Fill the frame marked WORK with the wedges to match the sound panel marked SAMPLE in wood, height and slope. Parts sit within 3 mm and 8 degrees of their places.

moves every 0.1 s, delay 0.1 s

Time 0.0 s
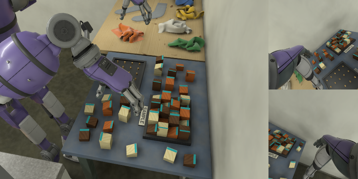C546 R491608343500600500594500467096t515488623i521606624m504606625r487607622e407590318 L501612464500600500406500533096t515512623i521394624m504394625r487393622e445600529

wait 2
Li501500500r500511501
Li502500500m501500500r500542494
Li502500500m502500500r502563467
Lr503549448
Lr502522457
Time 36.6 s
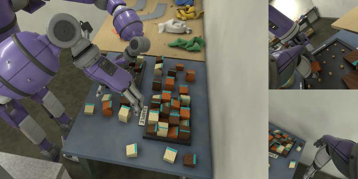C546 R491608343500600500594500467096t515488623i521606624m504606625r487607622e407590318 L482676447500600501598500482034t515479624i524430625m506429625r490457556e468598492

L500499500t500501500i500499500m500499500
L500496500t500501500i500498500m500498500
L500492500t500502500i500497500m500497500
L500487500t500504500i500496500m500496500
L500482500t500502500i500498500m500498500r500500501
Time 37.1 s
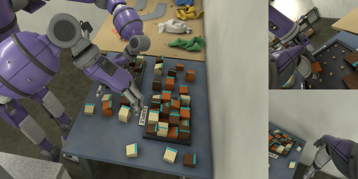C546 R491608343500600500594500467096t515488623i521606624m504606625r487607622e407590318 L482673447500600501598500482042t515482624i524426626m506425625r490457556e468597493

L498479498t500505500i500495500m500495500r500501505
L496479493500499500500t500503500r500503506e502488501
L489482481r500502507e503490494
L482486468500499500500r500501505e504495486
L474493456500498500500i500499500r500500504e505502477
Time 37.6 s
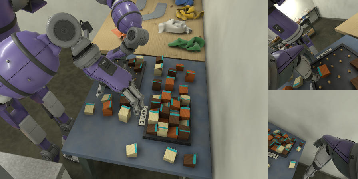C546 R491608343500600500594500467096t515488623i521606624m504606625r487607622e407590318 L477663439500600501599500483050t515486624i524421625m507420626r490460564e469592491

L469497447500497500500e505505468
L466500443499497501500e504507462
L466500443499497501500e502507459
L466501445e499507458
L468500447499498500500e497506458
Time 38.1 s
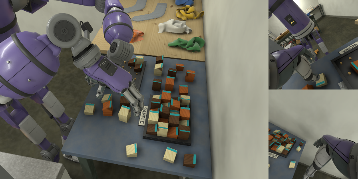C546 R491608343500600500594500467096t515488623i521606624m504606625r487607622e407590318 L461662410500600501599500487051t515486624i524420625m507420625r490460566e471595471

L474503456499498500500
L482507469499498500500
L490515483
L496521494
L499519499
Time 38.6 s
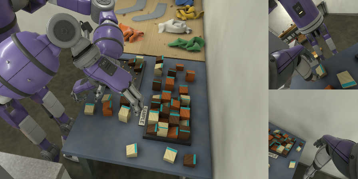C546 R491608343500600500594500467096t515488623i521606624m504606625r487607622e407590318 L452668396500600500599500490051t515486624i524420625m507420625r490460566e468601458

L501512500
hold
L500502500
hold
hold
L500504500
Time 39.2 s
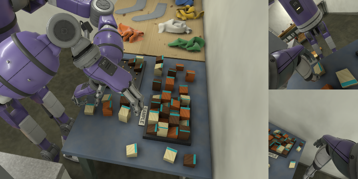C546 R491608343500600500594500467096t515488623i521606624m504606625r487607622e407590318 L452671395500600500599500490051t515486624i524420625m507420625r490460566e468602458

L500509500501500500500t500498500i500502500m500502500
L499515500t501494500i500503500m500503500e498504495
L500517500t500498500i500502500e497505496
L500513500t500494500i500506500m500505500
L500508501m500505500
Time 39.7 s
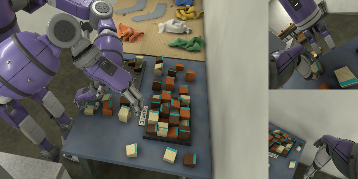C546 R491608343500600500594500467096t515488623i521606624m504606625r487607622e407590318 L452678395500600501599500490043t515482624i524424626m506424625r490460566e466605456

Li500505500m500505500
L500501500t500496500i500505500m500505500
Lt501492498i500504499m500504498
Lt502476493i499511497m499510496r500500497
L501499500t504463486i498517495m499516493
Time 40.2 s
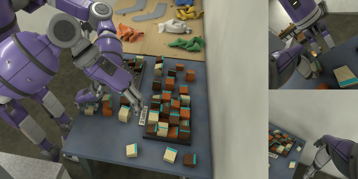C546 R491608343500600500594500467096t515488623i521606624m504606625r487607622e407590318 L452679396500600501599500490034t515478624i524429625m506429625r490460565e466606456

L501495501t503466487m499516494r500500497
L503488504t503466488i498519495m499518494r500500497
L510474514500501500500t503467488i498518495m500517494
L519463526t503469489i498517495m500516494r500500497
L528465539500502500500t503472491i498515496m500514495r500499497e511475537
